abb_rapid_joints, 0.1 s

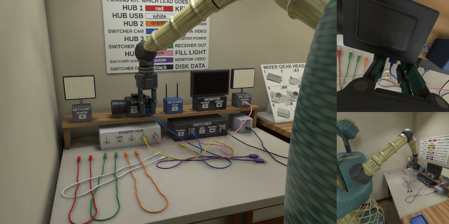R joints 126 13 22 77 -31 -57 45, 898 -184 154, 0 0 -100, -40 -92 1, 32. Torso joints 597. Base. Camera 21 451 431, 73 -63 -26, -65 -76 -1
MoveAbsJ [126.4,12.6,22.4,76.6,-30.8,-57.3,45.3], vmax, fine, tool0;
g_MoveTo 32.0;
Set_torso [596.9];
Set_base [0.0,0.0,0.0];

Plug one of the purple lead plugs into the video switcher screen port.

MoveAbsJ [126.8,12.5,22.4,77.0,-30.7,-57.3,45.4], vmax, fine, tool0;
Set_base [-0.2,0.0,0.0];
